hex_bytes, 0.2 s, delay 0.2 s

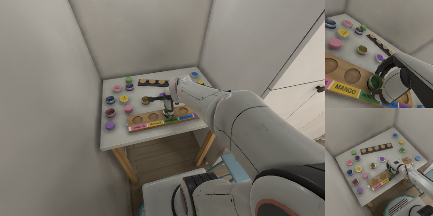R 37 566 493, 0 100 -1, -8 1 100, 49, tips 21 33 176, 34 103 178, 9 102 177, -15 61 80, -31 59 72. Camera 622, 0 74 67, 100 0 0

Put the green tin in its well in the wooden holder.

8017FF826800800800A187FE7B780780582F803800828804800800800800800800
